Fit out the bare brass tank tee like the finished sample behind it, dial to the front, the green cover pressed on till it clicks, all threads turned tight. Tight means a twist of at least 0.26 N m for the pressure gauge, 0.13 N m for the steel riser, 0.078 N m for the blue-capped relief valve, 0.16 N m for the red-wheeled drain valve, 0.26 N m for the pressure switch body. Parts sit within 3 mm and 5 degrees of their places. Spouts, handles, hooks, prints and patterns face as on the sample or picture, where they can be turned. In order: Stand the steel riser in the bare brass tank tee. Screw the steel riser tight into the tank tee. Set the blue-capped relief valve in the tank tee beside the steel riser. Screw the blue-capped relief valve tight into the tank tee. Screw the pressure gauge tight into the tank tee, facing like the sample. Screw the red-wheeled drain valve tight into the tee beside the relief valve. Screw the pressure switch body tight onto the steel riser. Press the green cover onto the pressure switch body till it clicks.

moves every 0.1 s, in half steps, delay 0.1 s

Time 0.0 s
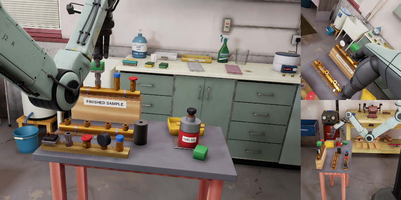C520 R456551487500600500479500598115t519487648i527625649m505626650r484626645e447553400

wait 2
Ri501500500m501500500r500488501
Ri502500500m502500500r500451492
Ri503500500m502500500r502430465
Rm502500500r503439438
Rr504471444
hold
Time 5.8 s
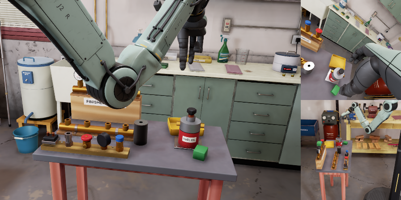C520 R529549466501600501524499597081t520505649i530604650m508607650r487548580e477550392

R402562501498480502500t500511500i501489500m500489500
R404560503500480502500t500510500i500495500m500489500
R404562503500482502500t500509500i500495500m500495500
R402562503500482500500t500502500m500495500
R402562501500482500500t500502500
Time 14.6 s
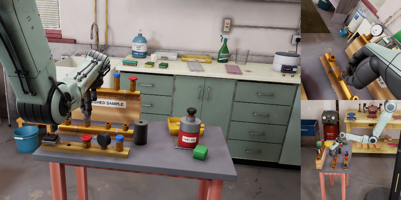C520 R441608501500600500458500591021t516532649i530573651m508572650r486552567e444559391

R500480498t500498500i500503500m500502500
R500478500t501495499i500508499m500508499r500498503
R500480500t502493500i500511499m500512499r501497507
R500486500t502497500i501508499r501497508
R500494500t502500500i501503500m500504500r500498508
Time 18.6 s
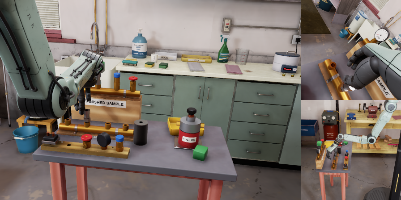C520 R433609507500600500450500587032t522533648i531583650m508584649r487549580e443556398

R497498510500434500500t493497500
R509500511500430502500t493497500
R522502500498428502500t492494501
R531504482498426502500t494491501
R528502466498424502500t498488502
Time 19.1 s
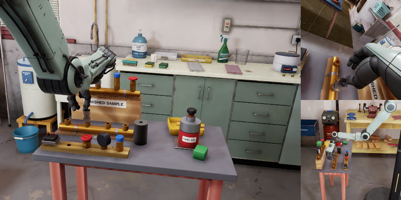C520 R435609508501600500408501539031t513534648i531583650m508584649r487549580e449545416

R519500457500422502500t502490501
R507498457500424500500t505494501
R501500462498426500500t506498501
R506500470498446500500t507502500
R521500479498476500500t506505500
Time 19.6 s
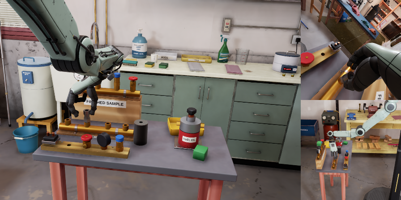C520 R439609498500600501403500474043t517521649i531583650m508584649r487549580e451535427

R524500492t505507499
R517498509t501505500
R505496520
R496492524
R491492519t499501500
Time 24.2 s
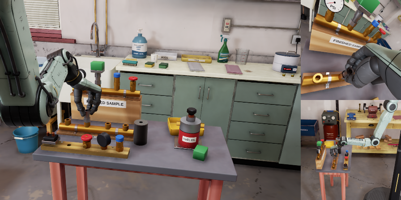C520 R442609501499600501573500568015t518536649i533570650m509570649r487551567e433558393

R496498504498576498500
R498498506498576500500
R498500506500576500500
R498498506498576498500
R498498506498574498500
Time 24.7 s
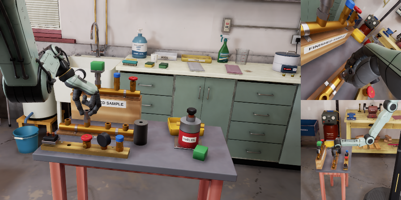C520 R442609500499600501600501503015t519536649i534569650m509570649r487552567e427547413

R498498506498568500500
R498498506498560500500
R500498506498552500500t511540482i493478490
R500498506498548500500
R500498506498532500500
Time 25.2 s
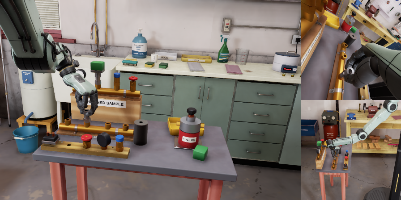C520 R441609500500600501585500448015t519536649i534569650m509570649r487552567e426531432

hold
Ri492477489
hold
R500500502500500500500
hold
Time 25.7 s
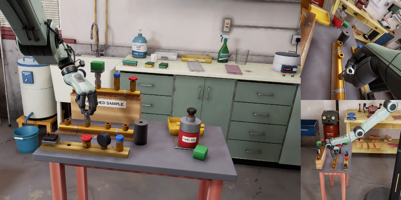C520 R441609500500600500579500439015t523537649i531572650m509569649r487552567e426528434

R502500502
hold
Rt505538485i496476491m499485493
R502500504t502519494i498488496m499493497
R504498506t499500500i499500500m500501500
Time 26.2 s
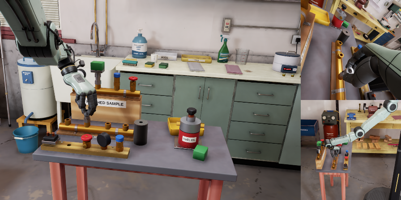C520 R441609500500600500579500439015t524536649i533572651m509569649r487552567e426528434

R505498508t500499500i499501500
Ri499501500
Rt501500499i499501499m500500499
Rt501499499i499502499m500500499
R500498504500488500500t500496499i499506499m500505499r500499501
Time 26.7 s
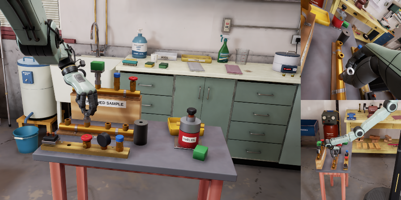C520 R441609501500600500579500439021t523533649i531575650m508572649r487552567e426528434

R500498504500472500500t498493500i500510500m500510500r500498506
R500498500498456500500t497494501m500512500
R500500498498446500500t497498500i500504500r500500508
R500500498500442500500t498501500m500503500r500499506
R500500500500436500500m500499500r500499506
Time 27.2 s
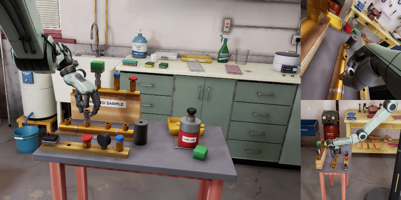C520 R442609501500600500595500470038t521527649i531584650m508586649r487550575e426541420

R500502500500428500500t499501500m500498500
R500502500502422500500
R500500500502422500500
R500500500500424500500
R500502500500426500500
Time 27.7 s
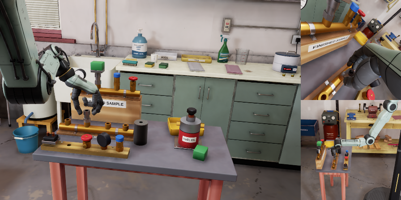C520 R441608501500600499592500539036t520529648i531584650m508584649r487549579e430555399

R500502500502428500500
R500502500502432502500
R500502500500436502500
R500502500500438502500
R500502502502440502500
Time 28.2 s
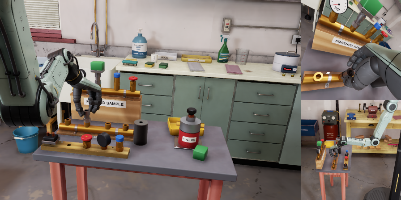C520 R441609501501600499549500587036t520529648i531584650m508584649r487549579e436560387

R500502500502442502500
R498500500500442502500
R500500500500442502500
R500500502500442502500
R500502502500452502500
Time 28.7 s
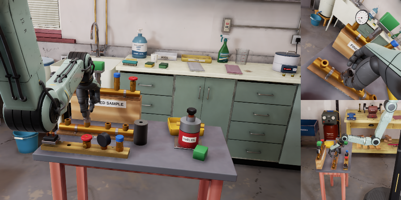C520 R441609501500600500495500600036t520529648i531584650m508584649r487549579e441561386

R500500502500476500500
hold
hold
hold
hold
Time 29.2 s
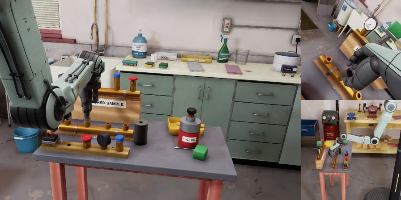C520 R441609502500600501479500598036t520529648i531584650m508584649r487549579e442560388

hold
R500502498
hold
R500500498
hold
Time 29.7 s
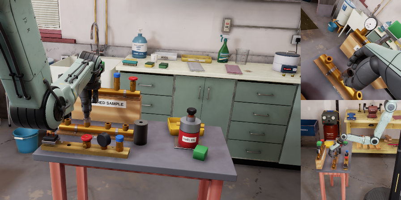C520 R441609501500600500480500598036t520529648i531584650m508584649r487549579e442560387

hold
Ri500499500
R500502500t500504500i500495500m500496500
hold
Rt500504500i500495500m500496500
Rt500504500i500495500m500496500
R500500500498502500500t500499500i500495500m500496500
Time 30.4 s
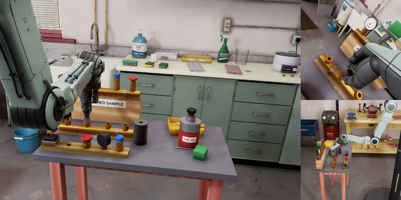C520 R441609501500600500480500598027t520532649i531577650m508579649r487549579e442560387

R500500500500508500500i500495500m500496500
R500500500500518500500i500495500m500496500
R500500500500534500500i500495500m500496500
R500498500500546500500i500500499m500496500
R500498500500554500500i500501499m500496500
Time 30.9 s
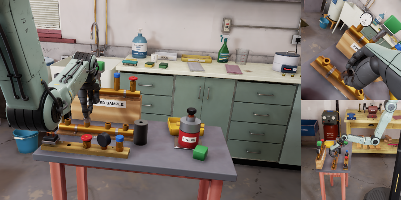C520 R441609501500600500504500600023t520531649i531572650m508573650r487549579e440561386

R502500500500558500500t500508499i499495499m500497499
R502500498500560498500t502522494i498487497m499491495r500500497
R500500498500562498500t503535488i497481494m499484492
R500500500500564498500t504538485i496480492m499482491r500500496
R500500500500564500500t504538485i496479492m499481491r500500497
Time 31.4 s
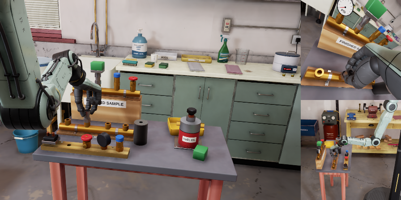C520 R441609501500600500558500582017t519535648i531569650m508572649r487549576e435560388

R500500498500566500500t505538485r500500497
R500500498500568500500r500500497
R500500498498568500500t507537485r500500497
R500500498498568500500t509537485m498480490r500501497
R500500498498568500500
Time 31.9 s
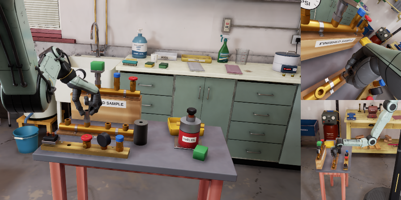C520 R441609501500600501595500531015t515536648i532568650m508573650r487549572e429554402

R502500498498568500500t512537485r500501497
R502500498498568500500
R500498496498570500500
R500498494498554500500t519536486m499479490r500501498
R499498492498526500500
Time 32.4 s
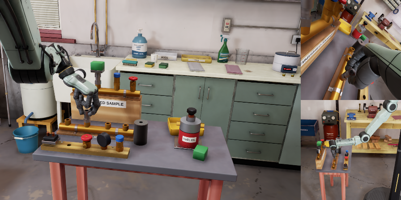C520 R442609502501600500596499472012t506538646i531563649m508574650r487550568e426541421

Rt525536486m499477489r499501499
hold
R500496496500500500500t527536485m499476488
hold
Rt528537484i495486493
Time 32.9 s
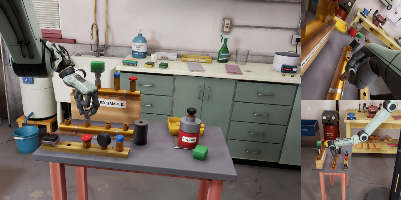C520 R442609502502600500596498471012t507538646i532563649m509574650r486551567e425540423

hold
Rt529537484i495484492m497475487
R500498498500500500500
hold
R500498496
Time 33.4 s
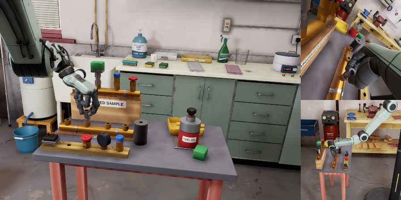C520 R442609502503600500596498472013t508538647i531564649m507575650r486551567e425540423

hold
Rt520527491i497488494m499482492
R502498496t507508499i499497499m500494498
R502496494500500502500t500499500i500501500m501500500
R502496494500496502500m500501500
R502496494500494502500t501499500i499501500
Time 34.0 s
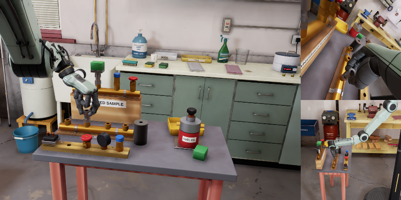C520 R442609502502600500596498474016t506536647i531565649m508576651r486551567e425541421

R500494494500492502500i499501500m500501500
R500494496500486500500t501498500i499502500m500503500
R498496498500468500500t505495500i500509499m500506499r500499504
R498496500500450502500t510492501i500516499m500509499r500499506
R498496500502434502500t510494502i500517499m501506500r501499506
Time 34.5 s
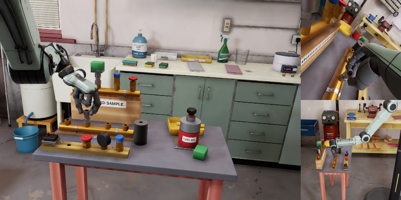C520 R442608501501600500600499498030t512530647i531576649m507582650r486550571e427547413

R500494498502424502500t507498501i499508500m501502500r501499507
R502494496502422500500t503501501i500501501r501499506
R500494498502424500500i500497501r500499505
R500496500500426500500t501501500
R500496500500430500500t501501500
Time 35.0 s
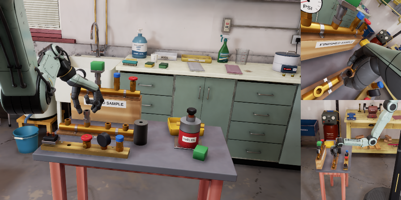C520 R442606501501600501581499558037t518528649i531584650m508584650r487549579e432558393

R500496500502434502500
R500496500502436504500
R502494500502438502500
R500496500502440502500
R500496500500442502500
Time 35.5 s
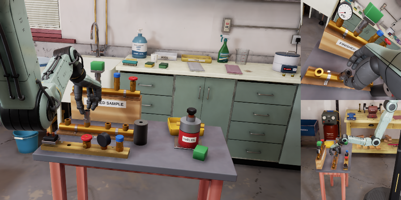C520 R442605501500600501533499595036t519529649i531583650m508584650r487549579e438561385

R500496500500442500500
R500496500502442500500
R500496498502442500500
R502496500500446502500
R502496500500452502500
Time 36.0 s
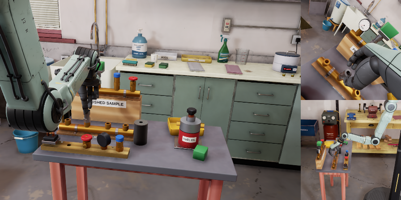C520 R441604500500600502478498598036t519529649i531583650m508584650r487549579e442560388

R500498500500466500500
hold
hold
hold
R502496498t500499500i500501500
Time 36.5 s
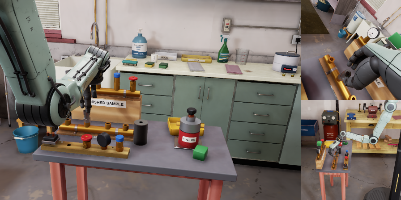C520 R441604501500600502459498591036t519529649i531583650m508584650r487549579e444559390

R506486496t500496500i500504500m500504500
R513476489500502500500t500493500i500507500m500507500
R532484468500506500500m500506500
R552496446498510500500
R566502433498514500500
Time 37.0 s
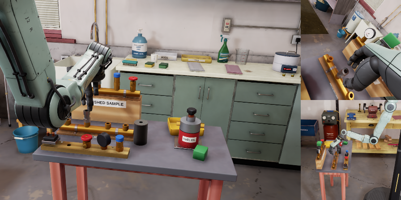C520 R446600496500600501462498593048t519523649i531590650m508590650r487549579e445561385

R573504427500516500500
R575508425500516500500
R573508427498514500500
R573506427498514500500
R573508427498516500500
